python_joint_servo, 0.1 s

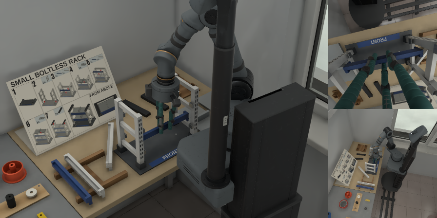R joints 37 -87 12 136 -2 34 -3, 340 113 117, -2 7 -100, -62 78 6, 33. Torso joints 761. Base. Camera -937 861 1311, 69 -40 -60, -51 -86 -1
arm.servo_j([0.648, -1.513, 0.211, 2.377, -0.039, 0.599, -0.054])
arm.gripper.move(0.033)
torso.move(0.761)
base.move(0.000, 0.000, 0.000)

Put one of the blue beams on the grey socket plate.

arm.servo_j([0.641, -1.523, 0.207, 2.383, -0.057, 0.596, -0.012])
arm.gripper.move(0.000)
